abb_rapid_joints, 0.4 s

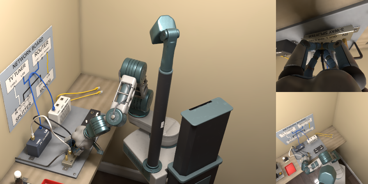R joints -23 -102 19 117 49 40 24, 208 425 63, 54 23 -81, 25 87 42, 12, tips 0 -16 156, 16 0 157, 0 15 156, -15 0 156. Torso joints 552. Base. Camera -910 912 1312, 64 -47 -61, -55 -83 7
MoveAbsJ [-23.4,-102.3,19.4,117.1,49.0,40.4,24.1], vmax, fine, tool0;
g_MoveTo 11.7;
Set_thumb [0.0,-16.1,156.1];
Set_index [15.9,0.0,157.0];
Set_middle [0.0,14.6,156.2];
Set_ring [-14.6,0.0,156.4];
Set_torso [551.9];
Set_base [0.0,0.0,0.0];

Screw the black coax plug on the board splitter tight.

MoveAbsJ [-23.0,-102.8,18.4,118.0,48.3,39.5,22.3], vmax, fine, tool0;
g_MoveTo 10.4;
Set_thumb [0.0,-18.3,156.3];
Set_index [16.5,0.0,155.5];
Set_middle [0.0,16.7,155.7];
Set_ring [-16.7,0.0,155.9];
Set_base [-0.2,0.0,0.0];
